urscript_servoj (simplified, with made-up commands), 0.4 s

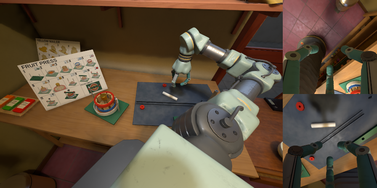R joints 106 108 -92 117 -137 133 -9, 231 -560 183, 0 0 -100, -86 50 0, 42, tips 0 -29 147, 25 15 147, -25 14 147. L joints 96 54 -82 105 -128 126 19, 472 294 219, 0 0 -100, 98 18 0, 60, tips 0 38 147, 33 -19 147, -33 -19 146. Torso joints 369. Base. Head -49 46. Camera 76 -62 585, 45 -52 -72, -76 -65 0
right: servoj([1.8584, 1.8877, -1.5985, 2.0428, -2.3857, 2.3126, -0.1618])
right: rq_move(180)
right: set_thumb([0.000, -0.029, 0.147])
right: set_index([0.025, 0.015, 0.147])
right: set_middle([-0.025, 0.014, 0.147])
left: servoj([1.6700, 0.9346, -1.4386, 1.8390, -2.2330, 2.1914, 0.3294])
left: rq_move(147)
left: set_thumb([0.000, 0.038, 0.147])
left: set_index([0.033, -0.019, 0.147])
left: set_middle([-0.033, -0.019, 0.146])
set_torso([0.369])
set_base([0.000, 0.000, 0.0000])
set_head([-0.8569, 0.8025])

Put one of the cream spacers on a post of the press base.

right: servoj([2.0139, 1.9791, -1.9642, 1.9458, -2.3948, 2.0158, 0.2888])
left: servoj([1.6711, 0.9340, -1.4391, 1.8376, -2.2328, 2.1923, 0.3280])
left: set_thumb([0.000, 0.039, 0.147])
set_base([0.000, 0.000, -0.0002])
